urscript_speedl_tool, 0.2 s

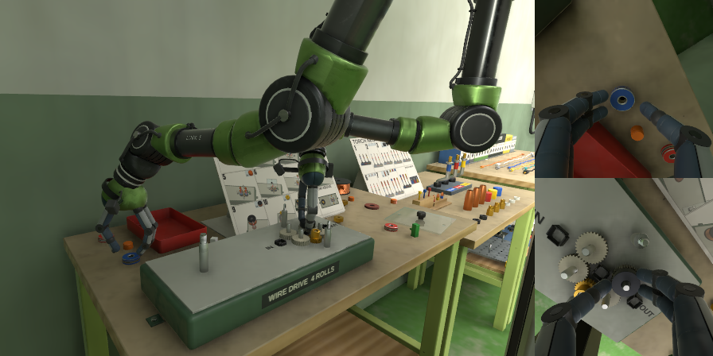R 100 272 718, -2 100 2, -1 -2 100, 31, tips 0 -24 145, 12 24 147, -12 25 147. L -292 324 665, 1 100 0, -100 1 -1, 39, tips 0 29 145, 12 -28 147, -12 -28 147. Base. Camera 360, 1 24 97, 100 -3 0

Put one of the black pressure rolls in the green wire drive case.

speedl(in_tool([0.003, 0.001, -0.076, 0.06, -0.01, -0.04]), a=5) # right
rq_move(183) # right
set_thumb([0.000, 0.000, 0.000]) # right
set_index([0.000, 0.008, 0.002]) # right
set_middle([0.000, 0.008, 0.002]) # right
speedl(in_tool([-0.003, -0.001, 0.047, 0.00, 0.00, 0.00]), a=5) # left
rq_move(175) # left
set_thumb([0.000, 0.000, 0.000]) # left
set_index([0.000, 0.000, 0.000]) # left
set_middle([0.000, 0.000, 0.000]) # left
set_base([0.000, 0.000, 0.00])
